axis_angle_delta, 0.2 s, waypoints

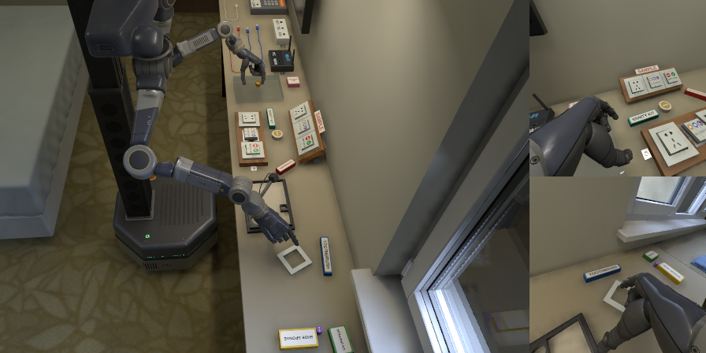R 470 -569 80, 32 24 -92, 58 -82 -1, 72, tips 15 -12 123, 16 106 124, 6 43 74, -10 40 66, -22 39 60. L 429 149 125, 0 -53 -85, -100 0 0, 40, tips 15 -9 125, 15 -84 125, 6 -44 74, -10 -40 66, -21 -39 60. Base. Camera 255 -1356 1327, 11 63 -77, 99 -10 6

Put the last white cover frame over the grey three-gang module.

right position: 0.5 -4.1 -0.7; rotation: 0.11 -0.33 -0.94 4.3; thumb: 0.0 -0.1 0.0; index: 0.0 0.0 0.0; middle: 0.0 0.0 -0.1; ring: 0.0 0.0 0.0; little: 0.0 0.0 0.0
left position: 0.0 0.0 0.0; gripper: 4.0; thumb: 0.0 0.0 0.0; index: 0.0 0.0 0.0; middle: 0.0 0.0 -0.1; ring: 0.0 0.0 0.0; little: 0.0 0.0 0.0
base: 0.0 0.0 0.0
